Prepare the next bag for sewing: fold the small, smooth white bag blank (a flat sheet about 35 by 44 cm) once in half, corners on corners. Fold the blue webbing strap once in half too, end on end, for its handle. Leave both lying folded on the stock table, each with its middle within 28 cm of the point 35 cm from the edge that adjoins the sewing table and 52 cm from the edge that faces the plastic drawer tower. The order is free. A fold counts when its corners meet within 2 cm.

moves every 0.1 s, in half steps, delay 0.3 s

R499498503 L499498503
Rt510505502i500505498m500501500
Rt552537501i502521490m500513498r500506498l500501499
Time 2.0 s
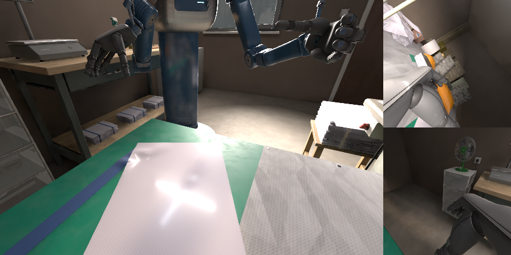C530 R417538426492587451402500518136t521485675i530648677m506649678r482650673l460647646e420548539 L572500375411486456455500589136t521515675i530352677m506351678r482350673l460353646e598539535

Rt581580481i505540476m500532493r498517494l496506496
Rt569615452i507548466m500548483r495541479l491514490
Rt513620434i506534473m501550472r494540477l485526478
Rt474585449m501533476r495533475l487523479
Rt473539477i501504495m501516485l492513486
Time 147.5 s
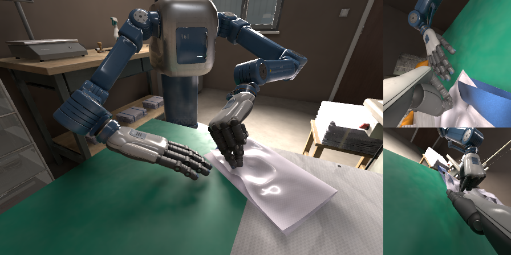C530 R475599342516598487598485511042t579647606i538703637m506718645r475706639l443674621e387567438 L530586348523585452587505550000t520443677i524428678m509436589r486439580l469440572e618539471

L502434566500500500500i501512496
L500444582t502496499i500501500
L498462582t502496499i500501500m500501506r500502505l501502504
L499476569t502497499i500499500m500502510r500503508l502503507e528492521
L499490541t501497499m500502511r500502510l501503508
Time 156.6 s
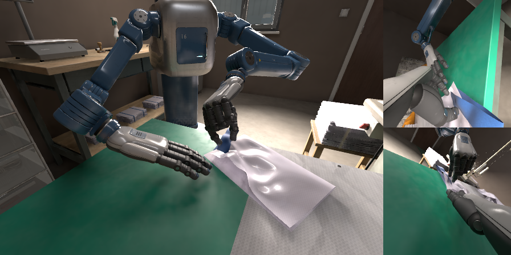C530 R475599342516598487598485511042t579647606i538703637m506718645r475706639l443674621e387567438 L527580372522584451587506549025t527466677i521402678m509438605r486443594l470444585e628541481

hold
hold
hold
R517476495
R534454489
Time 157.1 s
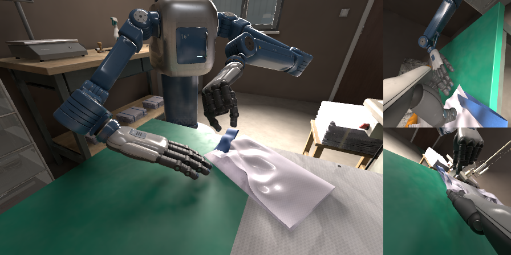C530 R475599342516598487598485511042t579647606i538703637m506718645r475706639l443674621e387567438 L526571376522584451587506549024t522466676i521402678m509438605r486443594l470444585e629538480

R555444487
R565454490
R570470498
R567486506
R549502511
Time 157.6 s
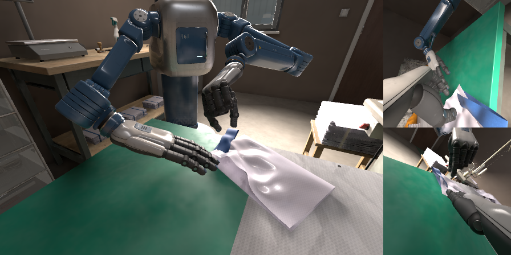C530 R481592340516598487598485511042t579647606i538703637m506718645r475706639l443674621e392564433 L526571376522584451587505549024t522466676i521402678m509438605r486443594l470444585e629537480

R529516512
R507524506
R494530500
R486530497
R485528500
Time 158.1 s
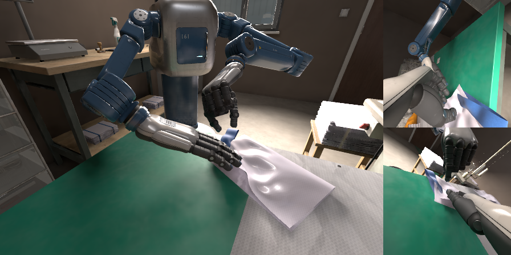C530 R495590341516598487598486511042t579647606i538703637m506718645r475706639l443674621e400564430 L526571376522584451587505549024t522466676i521402678m509438605r486443594l470444585e629537480

R487522501
R488518503
R492512501
R494506500
R498500501
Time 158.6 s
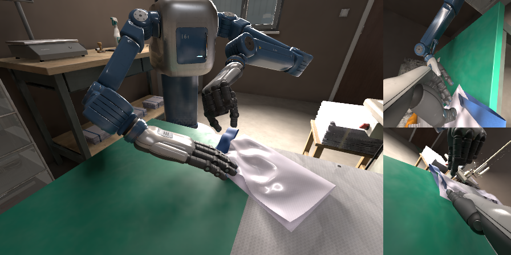C530 R493598340516598487598485512042t579647606i538703637m506718645r475706639l443674621e399567432 L526571376522584451587506549024t522466676i521402678m509438605r486443594l470444585e629537480

hold
hold
hold
R500488504 L507494495506492509500t500497500i500503500
R497480508 L515492488509484518500t500496500i500505500
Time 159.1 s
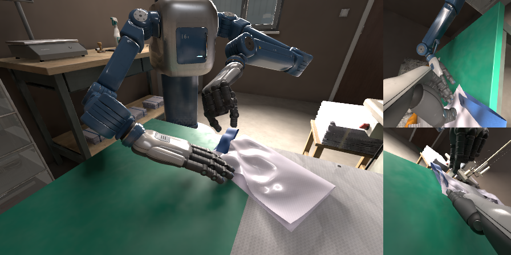C530 R491600340516598487598485511042t579647606i538703637m506718645r475706639l443674621e398568433 L526571376522584451587505549024t522466676i521402678m509438605r486443594l470444585e629537480

R492468518 L521492483513480521500t500496500
R485464534 L521496481512480519500t500496500i500505500
R480466553 L518498480512480519500t499497500i500505500
R475478568 L517500478510480520500t499497500i500505500
R475492574 L515502479510480520500t499497500i500505500
R477504567 L513504478510480520500t500496500i500505500
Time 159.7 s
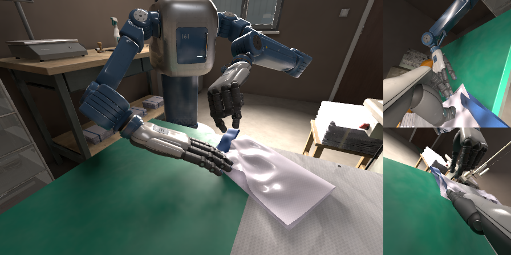C530 R489595343516598486598485511042t579647606i538703637m506718645r475706639l443674621e395567434 L529570373517591461579511560017t522461676i522407678m509438605r486443594l470444585e628539480

R483518550 L508510477512480519500t500496500i500505500
R490528530 L508516476512480519500t500496500i500506500e485514495
R494532513 L506520476512480519500t500496500i501506500
R498528505 L505520479510480520500t500496500i501506500
R501522504 L500522483510480520500t500496500i501506500
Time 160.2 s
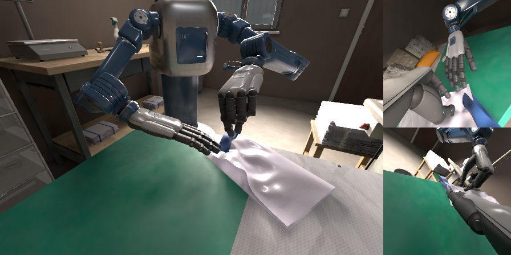C530 R484594359516598486598485511042t579647606i538703637m506718645r475706639l443674621e382571444 L532572367506596473564517575008t521456676i522415678m509438605r486443594l470444585e626543480

R501518504 L497526488509480518500t500496500i501506500
R501510502 L496528491504488511500t500496500
L497530493t500496500
L496530495t500496500
Rm500497503 L497528499t500496500
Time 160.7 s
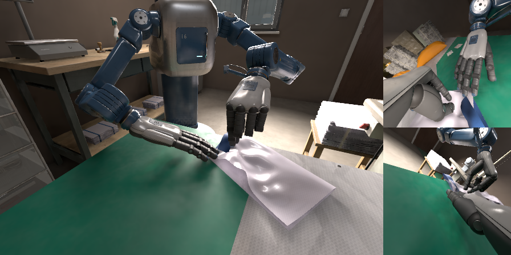C530 R483601361516598487598485512042t579647606i538703637m506718644r475706639l443674621e382573447 L532578363494598484548517586000t521450676i523423679m509438605r486443594l470444585e622548479

Rm500497504 L498522501t500496500i500501500
L501518502500500500500t500495500i501505499
Rm501497504 Lt500495500
Rm501496504 L501502502t500494500i500505499
Rm501496505 Lt500493499
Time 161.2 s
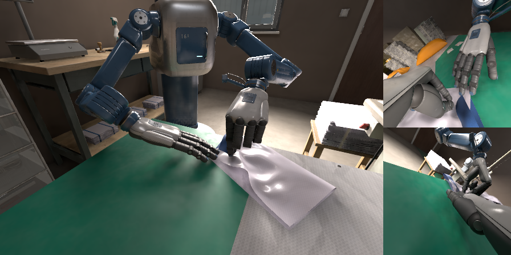C530 R483602361518598487598484512043t579647606i538703637m506719643r475706639l443674621e382573447 L530586361491598484545518588000t521444677i524425679m509438605r486443594l470444585e620552480

Lt500494498i500506498r500500499
Rm501496505 Lt501492497i502511497m500500497r500500497l501500497
Rm501495505 Lt502488495i503515495m500501495r500500496l501500496
Lr500500496l501499496
Lm500500495r500500496l501499496
